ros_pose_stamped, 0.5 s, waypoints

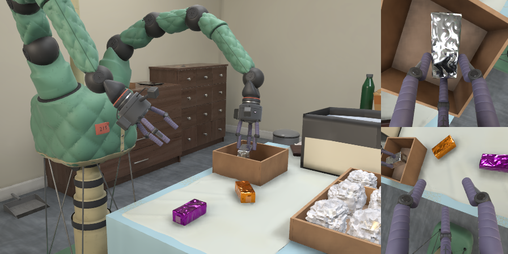R 592 -135 182, 57 48 -66, 65 -76 1, 64. L 660 205 86, 11 -30 -95, -63 -75 17, 48. Camera 1267 -861 440, -61 76 -23, 78 63 0
right_pose: {position: {x: 0.5920, y: -0.1351, z: 0.1820}, orientation: {x: -0.856, y: -0.315, z: -0.386, w: 0.138}}
right_gripper: {position: 0.0638}
left_pose: {position: {x: 0.6603, y: 0.2050, z: 0.0860}, orientation: {x: 0.931, y: -0.327, z: 0.101, w: 0.125}}
left_gripper: {position: 0.0480}

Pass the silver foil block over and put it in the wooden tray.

right_pose: {position: {x: 0.5920, y: -0.1350, z: 0.1821}, orientation: {x: -0.856, y: -0.316, z: -0.386, w: 0.138}}
left_pose: {position: {x: 0.6592, y: 0.2057, z: 0.0320}, orientation: {x: 0.934, y: -0.322, z: 0.098, w: 0.122}}
left_gripper: {position: 0.0450}
